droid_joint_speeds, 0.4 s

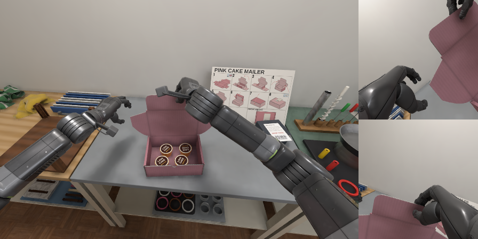R joints 61 20 -53 107 9 -79 73, 596 -26 1047, 50 29 -81, 87 -18 47, 0, tips 15 38 124, 24 53 125, 6 53 125, -10 40 63, -21 39 57. L joints 48 46 -47 98 29 -32 33, 632 198 952, 55 -21 -81, -75 29 -59, 52, tips 15 -13 125, 24 -80 125, 6 -80 126, -10 -40 66, -21 -39 60. Torso joints 283. Base. Head -3 39. Camera 102 -3 1381, 74 -4 -67, -5 -100 0

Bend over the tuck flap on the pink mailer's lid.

[-0.16, 0.09, -0.09, 0.23, -0.37, 0.12, 0.11, 1.00, 0.000, 0.000, 0.000, 0.000, -0.002, 0.000, 0.001, -0.002, 0.001, 0.000, 0.000, -0.011, 0.001, 0.000, -0.006, 0.00, 0.00, 0.00, 0.00, 0.00, 0.00, 0.00, 0.46, 0.000, 0.000, 0.000, 0.000, 0.000, 0.000, 0.000, 0.000, 0.000, 0.000, 0.000, 0.000, 0.000, 0.000, 0.000, 0.000, 0.000, 0.000, 0.000, 0.00, 0.00]
